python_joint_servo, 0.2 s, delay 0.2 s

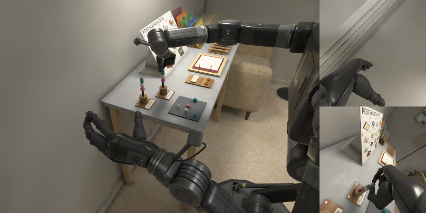R joints 85 11 -83 53 51 -112 123, 602 -176 146, 1 0 -100, 6 -100 0, 2, tips 17 35 106, 18 59 108, 7 45 63, -10 42 56, -22 42 52. L joints -3 35 24 125 45 -23 75, 476 363 335, 76 -65 5, -60 -73 -32, 96, tips 15 12 123, 21 -106 124, 4 -106 125, -13 -107 122, -28 -104 102. Torso joints 318. Base. Camera 221 640 662, 34 -69 -64, -90 -43 -2
right.servo_j([1.479, 0.185, -1.455, 0.932, 0.886, -1.956, 2.144])
right.gripper.move(0.002)
right.move_thumb(0.017, 0.035, 0.106)
right.move_index(0.018, 0.059, 0.108)
right.move_middle(0.007, 0.045, 0.063)
right.move_ring(-0.010, 0.042, 0.056)
right.move_little(-0.022, 0.042, 0.052)
left.servo_j([-0.057, 0.610, 0.412, 2.175, 0.785, -0.400, 1.312])
left.gripper.move(0.096)
left.move_thumb(0.015, 0.012, 0.123)
left.move_index(0.021, -0.106, 0.124)
left.move_middle(0.004, -0.106, 0.125)
left.move_ring(-0.013, -0.107, 0.122)
left.move_little(-0.028, -0.104, 0.102)
torso.move(0.318)
base.move(0.000, 0.000, 0.000)

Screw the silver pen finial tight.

right.servo_j([1.484, 0.107, -1.433, 0.758, 0.906, -2.002, 2.214])
right.gripper.move(0.004)
right.move_thumb(0.017, 0.033, 0.106)
right.move_index(0.018, 0.060, 0.108)
right.move_little(-0.021, 0.041, 0.052)
left.servo_j([-0.055, 0.608, 0.412, 2.178, 0.783, -0.404, 1.313])
